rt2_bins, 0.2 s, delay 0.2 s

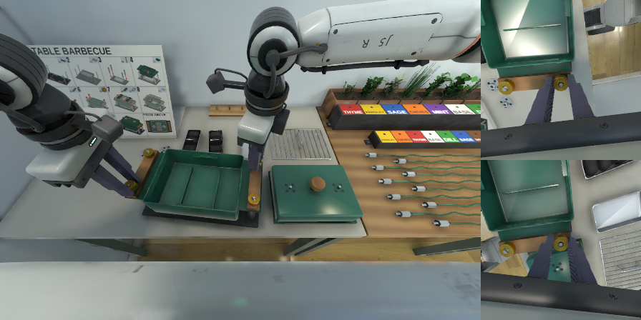R 388 -40 943, 0 0 -100, 92 -39 0, 26. L 319 254 942, 0 1 -100, -100 6 0, 25. Base. Head 0 55. Camera 142 0 1294, 57 0 -82, 0 -100 0

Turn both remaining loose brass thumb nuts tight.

0 128 128 128 128 128 39 215 128 128 128 128 128 44 255 128 128 128 128 128
